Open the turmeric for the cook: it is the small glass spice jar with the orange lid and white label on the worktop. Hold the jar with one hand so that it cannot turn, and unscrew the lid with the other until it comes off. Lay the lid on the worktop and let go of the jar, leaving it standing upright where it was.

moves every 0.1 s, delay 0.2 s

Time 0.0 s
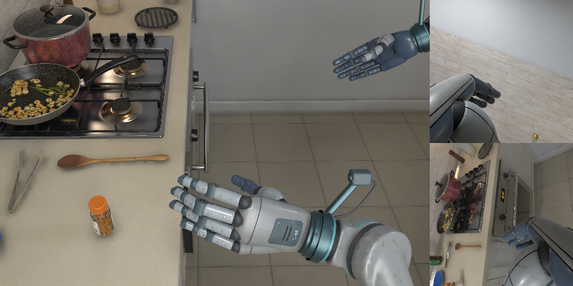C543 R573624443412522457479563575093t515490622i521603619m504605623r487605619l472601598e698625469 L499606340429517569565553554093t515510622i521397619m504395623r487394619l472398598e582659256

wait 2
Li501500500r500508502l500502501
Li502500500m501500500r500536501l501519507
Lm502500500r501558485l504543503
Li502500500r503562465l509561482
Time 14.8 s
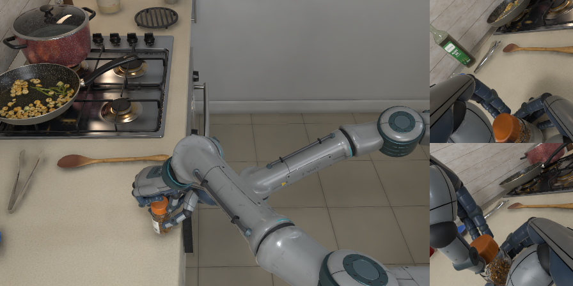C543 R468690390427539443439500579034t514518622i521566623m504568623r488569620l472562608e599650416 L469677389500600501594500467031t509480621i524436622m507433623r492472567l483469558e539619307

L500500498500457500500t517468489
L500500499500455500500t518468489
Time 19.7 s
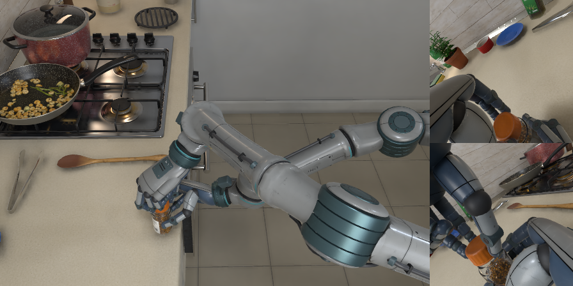C543 R468690390427539444439500579033t515518622i521565623m503567623r487568619l472562608e599650416 L469677387500600501584499554031t514481622i524435623m505435622r491471570l484470560e541613331

L502500500499473500500r500500496l500499499
L501500499499479500500
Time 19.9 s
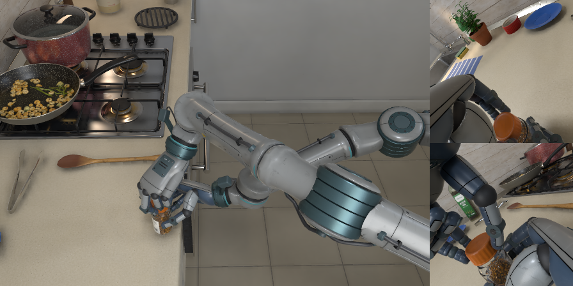C543 R468690390427539444439500579033t515518622i521565623m503567623r487568619l472562608e599650416 L469677387500600501561499580031t514480622i524435623m506435623r492472568l484470559e543616344

L501500500500488500500
Rt500533489i499486496 L501500501500496500500
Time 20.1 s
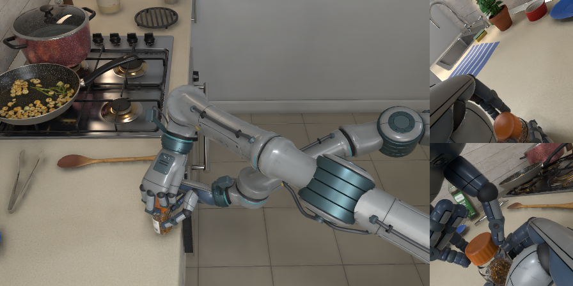C543 R468690390427539444439500579033t515517622i521565623m503567623r487567619l472562608e599650416 L469676387500600500542500591031t514480622i524435623m506435623r492472567l483469557e545622352

Lr500500497l501500500
hold
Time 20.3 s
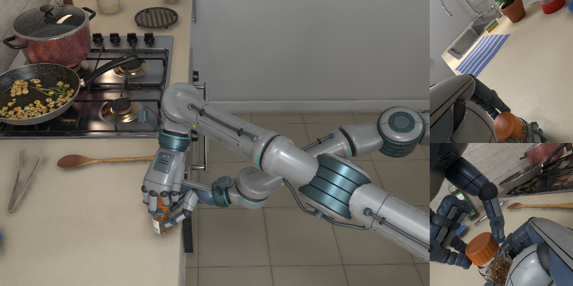C543 R468691390427539444439500579033t515517622i521565623m503567623r487567619l472562608e599650416 L469676387500600501533499594031t514480622i524435623m506435623r492472566l483469557e547627357

Lt504475493i498513496m500512495r500500498
Lt501491498i499505499m500504498r500499500l500500501
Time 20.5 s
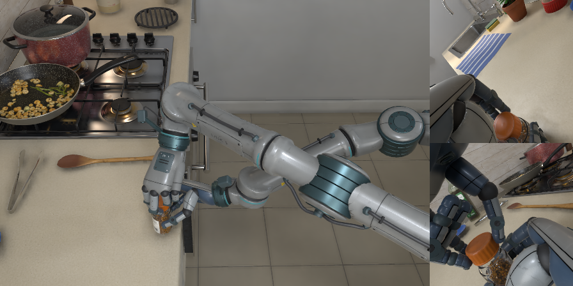C543 R468690390427539444439500579033t515518622i521565623m503567623r487568619l472562608e599650416 L469676387500600500532499595031t514480622i524435623m506435623r492472565l483469557e547628358

L500500500500502500500t500501500i500499500m500499500r500500501
L499500499500510500500t500503500i500497500m500497500
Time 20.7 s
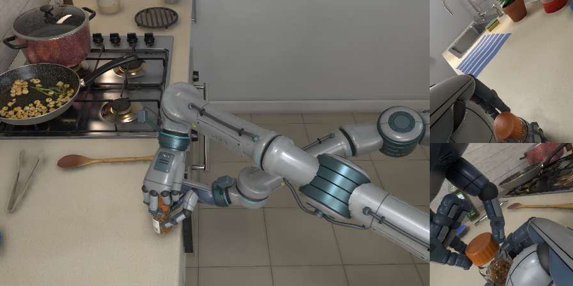C543 R468690390427539444439500579033t514518622i521565623m503567623r486568619l472562608e599650416 L469676387500600500532500595031t514480622i524434623m506435623r492472565l483469556e547628358

L498500499500519500500t500505500i500495500m500495500
L498500500500528500500t500513500i500481500m500480500r500500503l500500506
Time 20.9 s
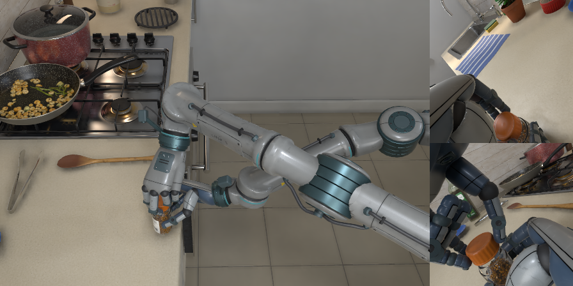C543 R468690390427539444439500579033t515518622i521565623m503567623r486568619l472562608e599650416 L469677387500600500535500594034t514482622i524433623m506433623r492471566l483469557e547627357

L499500501500538500500t500513499i500483500m500483500r500500505l500500505
L500499502500545500500t500506500r499498508l499499509
